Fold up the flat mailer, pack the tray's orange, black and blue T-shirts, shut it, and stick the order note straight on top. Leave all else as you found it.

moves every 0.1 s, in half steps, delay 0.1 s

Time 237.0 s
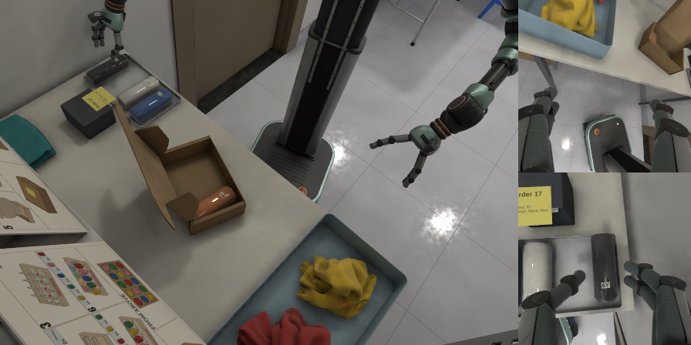C559 R398741508470592474426495567054t500464645i512535646m488535647e466638559 L626724401440575471427463558126t500575646i512426647m488426646e706649475

R500500500i500499500m500499500
R495516498
R492534495503502501500
R491544493503502503500
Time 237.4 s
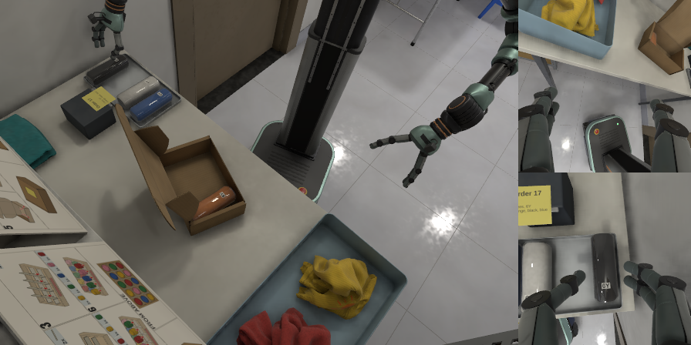C559 R397743507470592474426495567054t500464645i512535646m488535647e468644557 L626724401440575471427463558126t500575646i512426647m488426646e706649475

R491544493503502503500
R496540495
R499532496
R500528500
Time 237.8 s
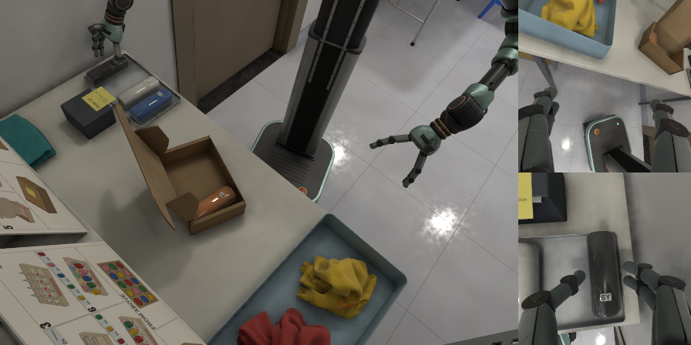C559 R395753506469592476427493568054t500464645i512534646m488535647e471654549 L626724401440575471427463557126t500575646i512426647m488426646e706648475

R500526500
R500524500
R499524498
R500514500
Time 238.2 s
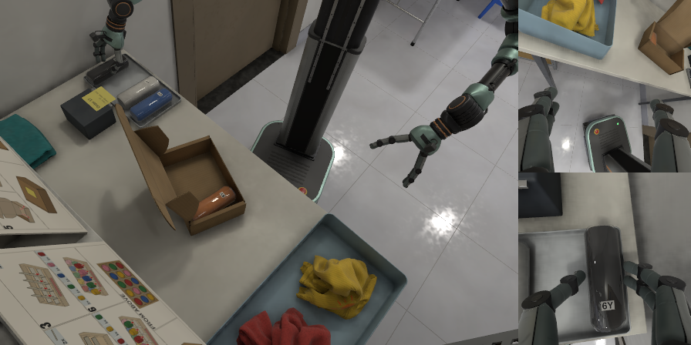C559 R395758506469592476427493568054t500464645i512534646m488535647e473657545 L626724401440575471427463557126t500575646i512426647m488426646e706648475

hold
R501498502
Rt500504500i500496500m500496500
Rt500512500i500489500m500488500
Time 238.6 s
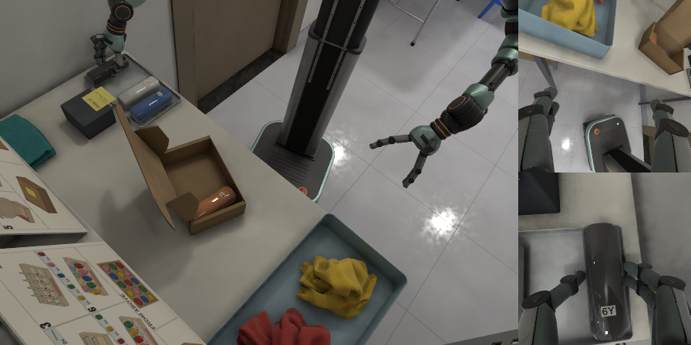C559 R395760505469592476427492568054t500464645i512534646m488535647e473659542 L626724401440575471427463557126t500575646i512426647m488426646e706649475

Rt500504500i500497500m500497500
Rt500508498i500496499m500493499
Rt500512496i500493498m500490497
hold
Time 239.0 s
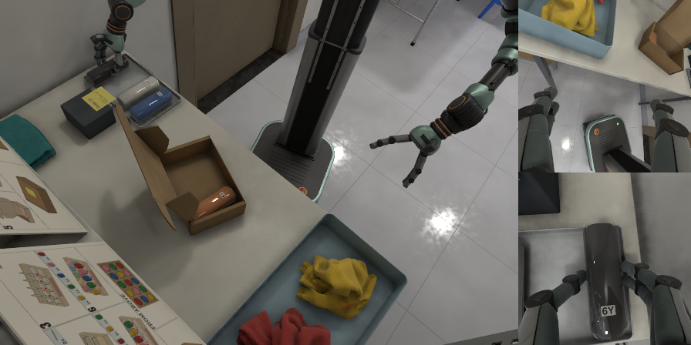C559 R395760505468592477427492568047t500467646i512530647m488533647e473659542 L626724401440575471427463557126t500575646i512426647m488426646e706649475

R501496502t500514497i500490498m500487497
R501486502
R501472502
R502466499
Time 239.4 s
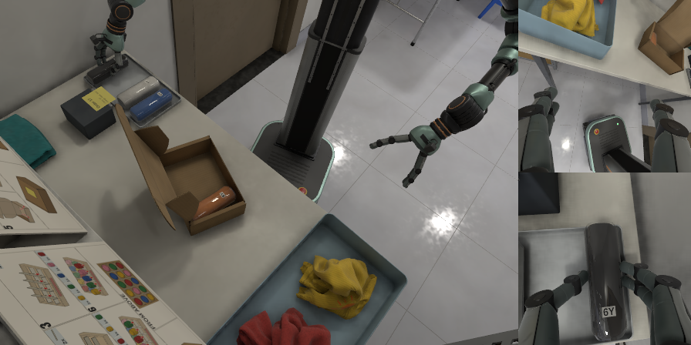C559 R395758505468592477427492568043t500470645i512528646m488531646e472657545 L626724401440575471427463557126t500575646i512426647m488426646e706649475

R503464501
R501454502
R501446502
R502442499t500512497i500490498m500488498
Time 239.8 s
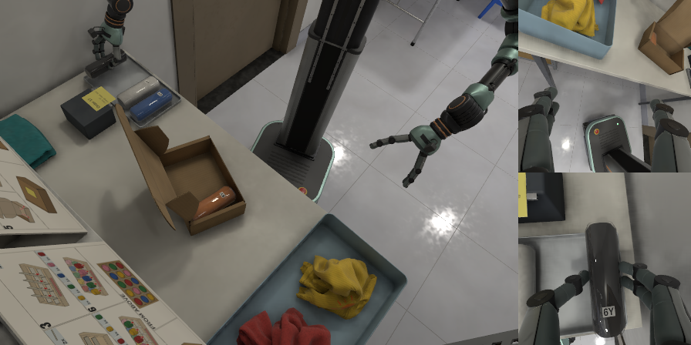C559 R395750506468592477427492568040t500471645i512527646m488529646e470650552 L626724401440575471427463557126t500575646i512426647m488426646e706649475

R502444499
R503464501
R503486501500500500500
hold
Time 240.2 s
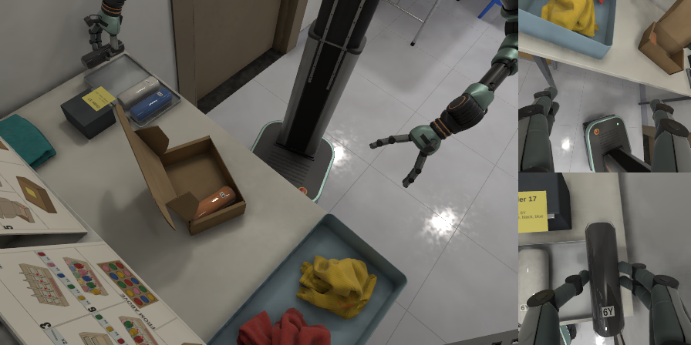C559 R395741506468592477427492568038t500471645i512526646m488528646e467642557 L626724401440575471427463558126t500575646i512426647m488426646e706649475

hold
R531482480497504499500
R565468458495508498500
R588474440494508496500
